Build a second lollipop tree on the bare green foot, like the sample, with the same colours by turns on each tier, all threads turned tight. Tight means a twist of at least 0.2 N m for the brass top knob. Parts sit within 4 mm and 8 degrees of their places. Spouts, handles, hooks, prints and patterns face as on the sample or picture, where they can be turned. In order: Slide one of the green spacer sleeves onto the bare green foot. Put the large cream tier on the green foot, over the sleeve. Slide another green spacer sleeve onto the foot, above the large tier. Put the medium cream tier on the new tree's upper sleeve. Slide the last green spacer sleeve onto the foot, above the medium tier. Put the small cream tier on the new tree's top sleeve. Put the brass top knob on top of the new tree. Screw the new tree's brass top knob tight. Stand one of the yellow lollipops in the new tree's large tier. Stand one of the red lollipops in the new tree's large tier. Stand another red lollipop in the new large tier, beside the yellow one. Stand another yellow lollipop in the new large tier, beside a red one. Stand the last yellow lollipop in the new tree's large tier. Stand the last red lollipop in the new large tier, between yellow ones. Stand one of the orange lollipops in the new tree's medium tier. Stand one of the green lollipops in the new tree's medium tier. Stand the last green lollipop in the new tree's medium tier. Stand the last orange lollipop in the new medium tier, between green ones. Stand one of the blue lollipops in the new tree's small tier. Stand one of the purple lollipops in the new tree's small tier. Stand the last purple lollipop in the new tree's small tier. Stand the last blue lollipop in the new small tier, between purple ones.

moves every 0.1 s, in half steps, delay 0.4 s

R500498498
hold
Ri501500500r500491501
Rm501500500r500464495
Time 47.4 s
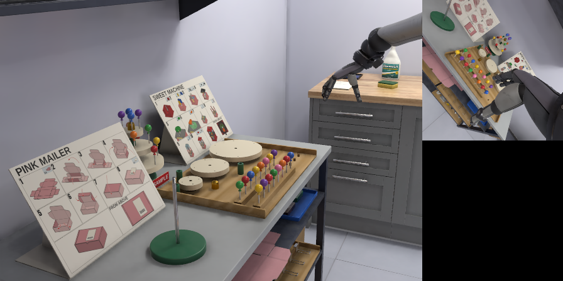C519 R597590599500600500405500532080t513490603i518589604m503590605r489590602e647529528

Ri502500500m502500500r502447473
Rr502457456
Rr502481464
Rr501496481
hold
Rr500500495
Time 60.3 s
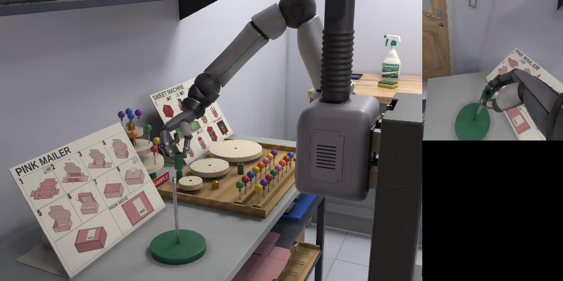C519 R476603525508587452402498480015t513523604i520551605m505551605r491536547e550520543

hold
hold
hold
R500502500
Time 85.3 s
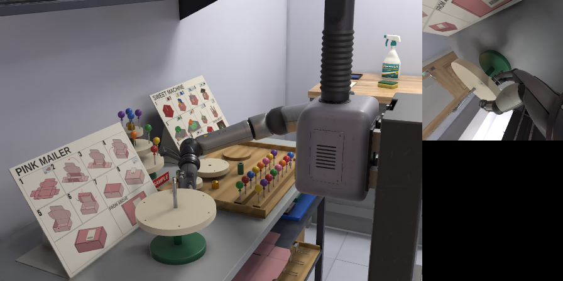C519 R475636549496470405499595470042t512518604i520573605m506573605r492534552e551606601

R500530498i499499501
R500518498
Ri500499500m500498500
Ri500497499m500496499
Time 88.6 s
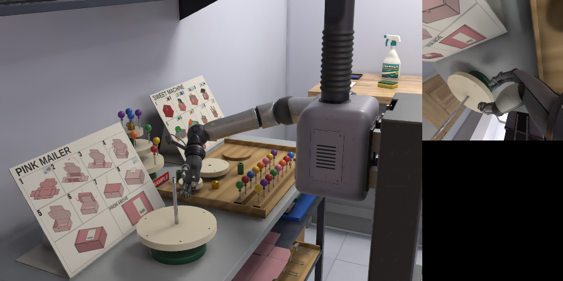C519 R476641567483503402496600504040t512513604i520566605m506566605r492534555e558598606

R501504580562524503500
R501504580562524503500
R501504578562524503500
R501506578562524501500
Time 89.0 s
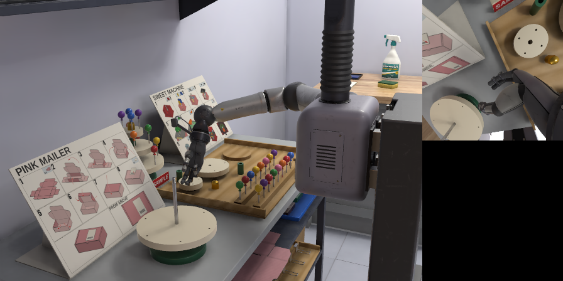C519 R476640581469539413499591542040t512513604i520566605m506566605r492534555e565588609

R501506578562524501500
R501506578564524501500
R501506578564524503500
R501508576564524503500
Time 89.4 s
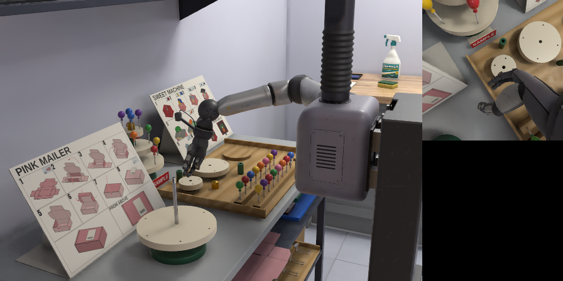C519 R476642597457568440507569572040t512513604i520566605m506566605r492534555e568583610

R499510574560524503500e470514495
R495512562552520501500
R493518546542516501500
R485524532526510502500
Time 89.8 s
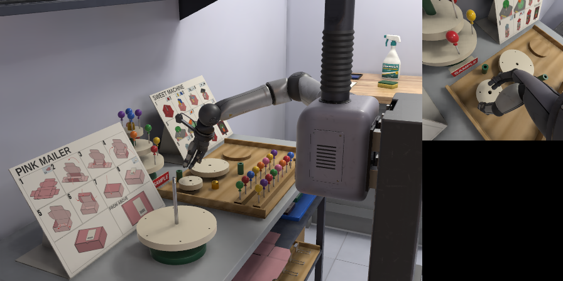C519 R476645612450584477519536591040t512513604i520566605m506566605r492534555e566582609

R482532520
R484524510
hold
R498502498
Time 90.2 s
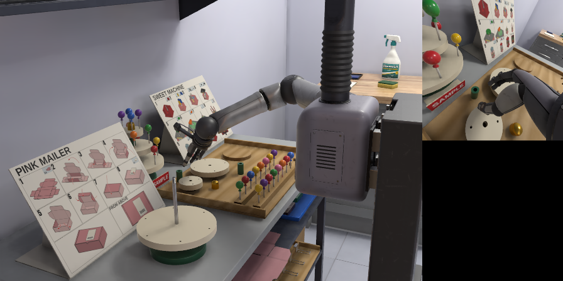C519 R475647626449585512531505595040t512513604i520566605m506566605r492534555e561584608

hold
hold
R488520504t500505500i500495500m500495500
R476540508
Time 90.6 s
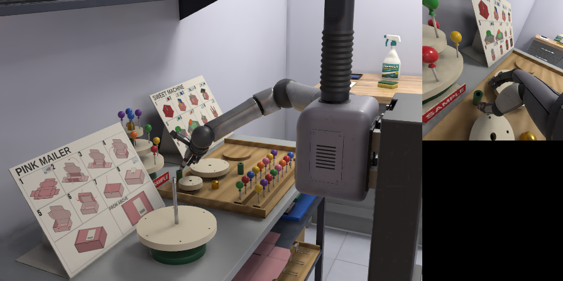C519 R473652629449584517533500595040t512513604i520566605m506566605r492534555e556586607

R474542508t500505500i500495500
R480530504t500504500i500495500m500495500
R490514500t500503500i500495500
Rt500503500i500495500m500495500
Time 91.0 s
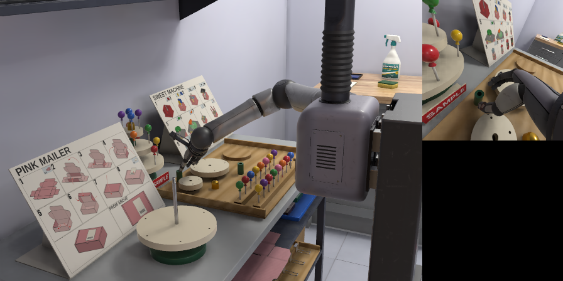C519 R472654629449584517533501595036t512515604i520563605m505564605r492534555e555587606

Rt500503500i500495500m500495500
Rt500504500i500495500m500495500
Ri500495500m500495500
Rt500504500i500495500m500495500
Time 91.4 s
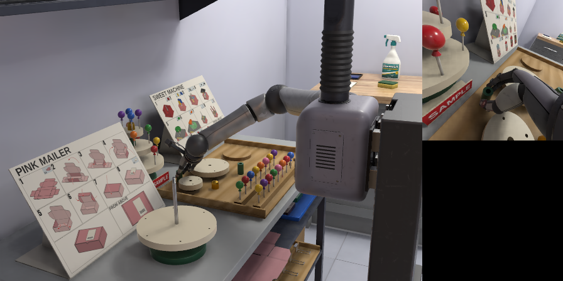C519 R468659631449584517533501595026t513519604i520558605m505559605r492534555e550590604

Rt500499500i500500499m500495500
R502494498t500505499i500498499m500499499
R500474498t501511497i499496498m499498498r500500498
R500450496502496500500t501517495i499493498m499496497
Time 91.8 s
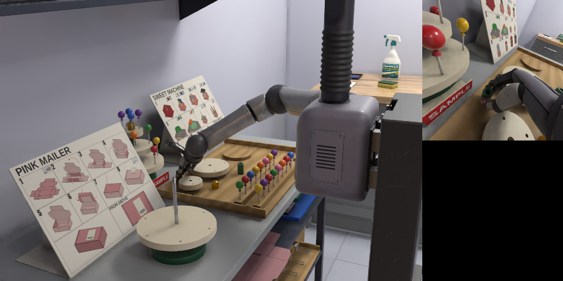C519 R468659631449584517533501595018t513522604i520552606m505552605r492534555e550590604

R502428476502488500500t501514496m500494497r500500497
R503422450502478498500i499493498
R505424420500472498500r500500498e534472513
R506434396500468498500r500500498
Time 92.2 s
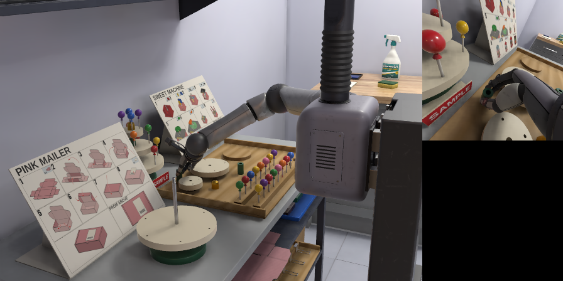C519 R468657631449584517532500595016t513523604i520551605m505552605r492534554e551589604

R506440384502466498500r500500498
R506442378502466498500
R506444378502468498500r500501498
R506444378500468498500
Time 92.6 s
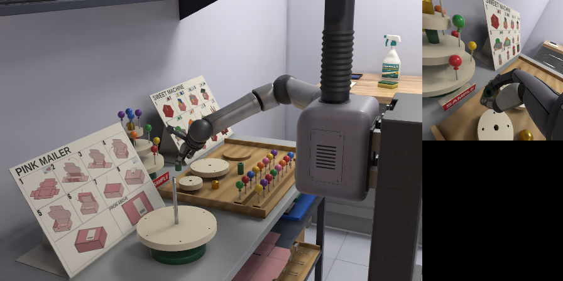C519 R469644621448584511519500598015t513524604i520551605m506552605r492534551e556583607

R506444378500466498500
R506444378500466496500r500501498e486474492
R506444378502466496500e478474488
R506444378502468498500e470476485
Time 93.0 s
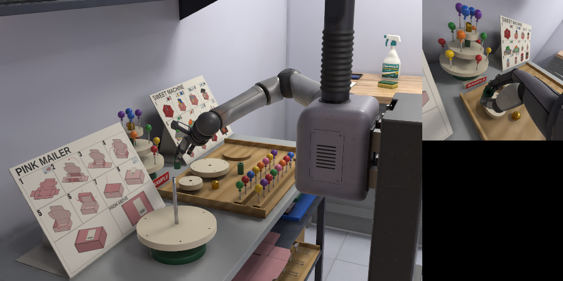C519 R470634599447585501499498600015t513524604i520551605m506552605r492534549e558578607

R506444378500468498500
R504442378500466498500
R504442378500466498500
R504444378502466498500
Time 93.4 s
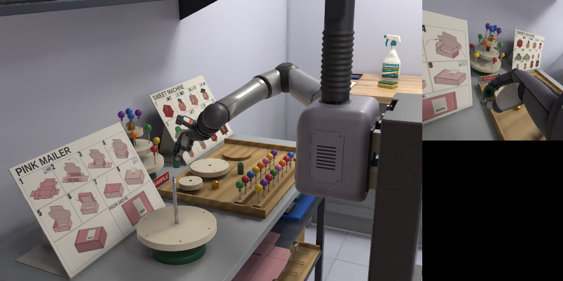C519 R471623577450586490478498597015t513524604i520551605m506552605r492535547e555574606

R506444376502468498500
R506444378500468498500e451466455
R504446382500468498500e455470457
R504454394500470498500
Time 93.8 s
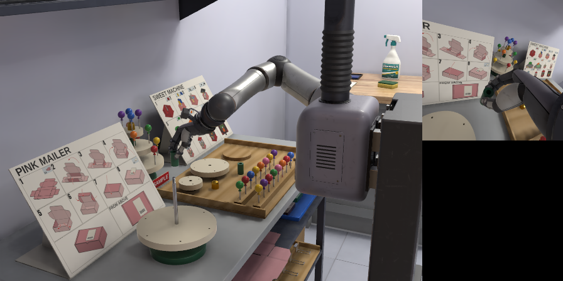C519 R472613555454586481458498591015t513524604i520551605m506552605r492535547e548567601

R503478422500478498500
R503502452500486498500
R502512478
hold
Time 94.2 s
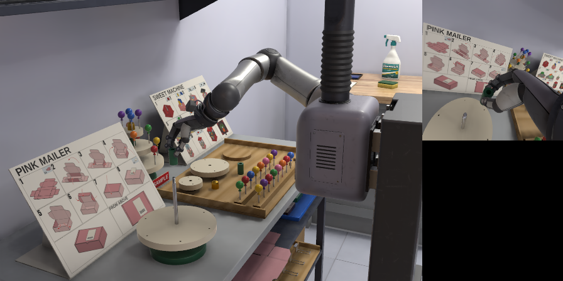C519 R473604533459587473441498581015t513524604i520551605m506552605r492535547e540561594

hold
hold
R498512500494500502500
R498524500490500502500
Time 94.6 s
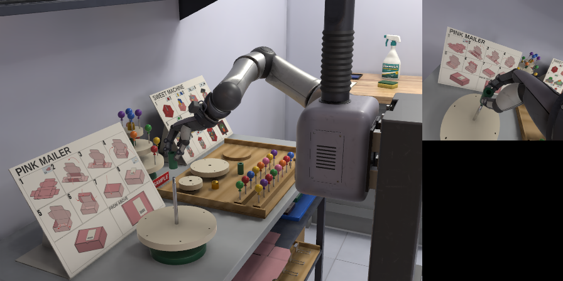C519 R473603524463588469434498575015t513524604i520551605m506552605r492535547e535559589

R498528500490500502500
R500526500
R500516498
hold
hold
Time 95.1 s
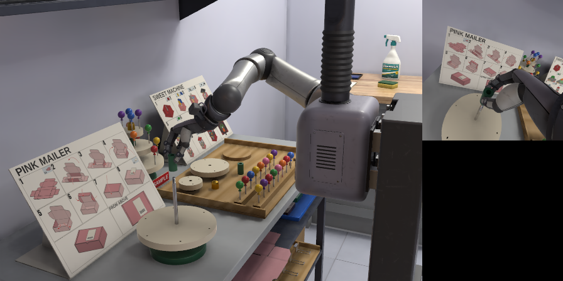C519 R473605524462586467434500575015t513524604i520551605m506552605r492535547e535560590

hold
hold
R500500500
R500502500
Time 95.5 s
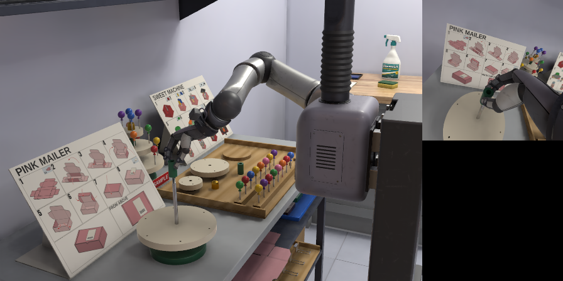C519 R473609525462585465434502575015t513524604i520551605m506552605r492535547e535562591

R502504500
R502510498
R500512498
R500510498
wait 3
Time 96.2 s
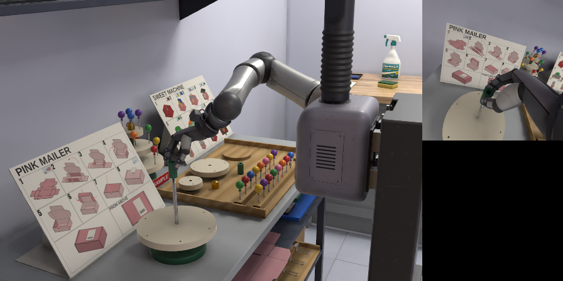C519 R473609525462585465434502575015t513524604i520551605m506552605r492535547e535563591

R500520498
R500542498t502513496m499493497r500501500
R500562498e486536500
R502570498e484542498
R502574498
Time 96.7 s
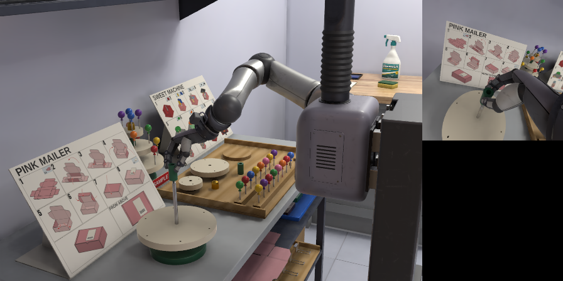C519 R473611525462585465434502575015t513524604i520551605m506552605r492535547e535563591

R500574498
R500574498
R500572498
R500564500
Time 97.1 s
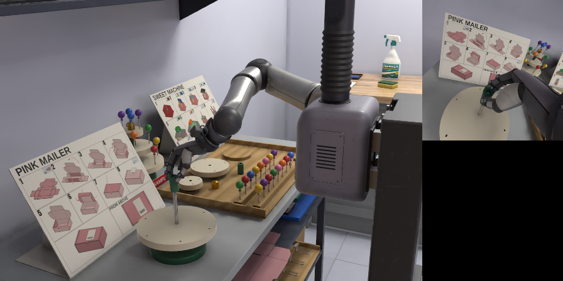C519 R473620525462585465434502575014t514524604i520551605m505551604r492536547e533569591

R500552500
R500538498
R500528498
Re498516498
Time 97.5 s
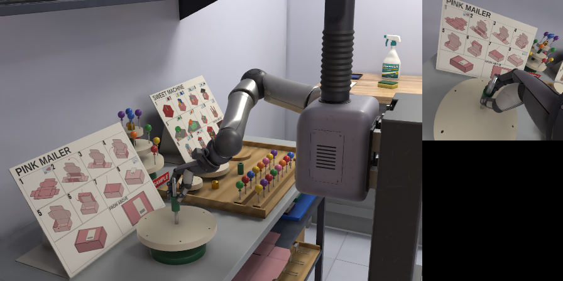C519 R473634525462585465434502575014t514524604i520550605m505551604r492536547e530575590

R500506500
Rt500514496m500495498
hold
hold
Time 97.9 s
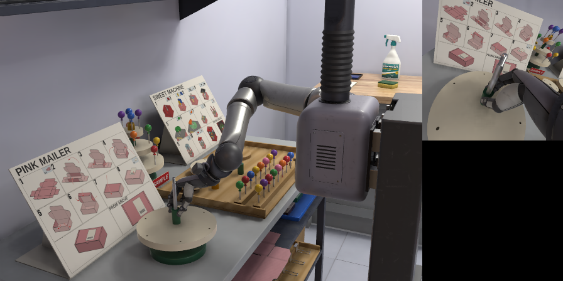C519 R473642525462585465434502575014t514523604i520550605m505551604r492536547e529580589

R500502500t499507498i499497499m500497499
R502500500t501500500i500499500m499500500
Rt500499500i500502500m500501500
R504496502t500498500i500503500m500503500
R514482512t500497500i500504500m500504500
